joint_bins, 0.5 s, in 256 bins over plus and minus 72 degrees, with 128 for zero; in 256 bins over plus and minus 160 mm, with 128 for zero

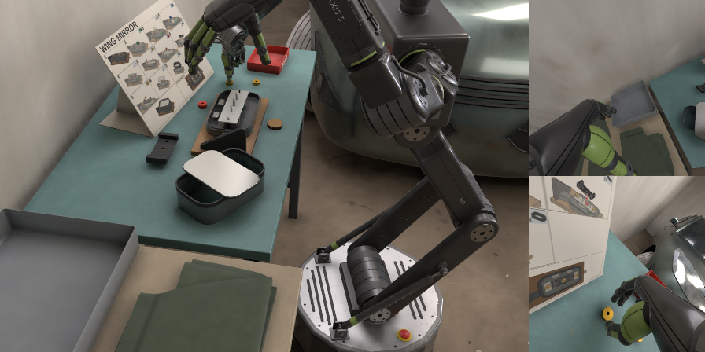R joints 91 62 -117 97 -121 90 -45, 441 -457 859, -1 0 -100, -5 -100 0, 33, tips 15 23 124, 23 70 125, 6 71 125, -10 40 66, -21 39 60. L joints 126 55 -68 75 84 -110 19, 459 381 1353, 0 0 -100, -100 0 0, 96, tips 15 12 123, 21 -106 124, 4 -106 125, -13 -107 122, -28 -104 102. Torso joints 430. Base. Camera 480 1217 1791, -7 -77 -63, -100 9 1

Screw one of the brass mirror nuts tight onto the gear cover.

123 126 127 125 126 124 131 58 128 133 128 128 122 128 128 122 128 128 128 128 128 128 128 128 128 128 128 128 128 128 255 128 128 128 128 128 128 128 128 128 128 128 128 128 128 128 128 128 128 128
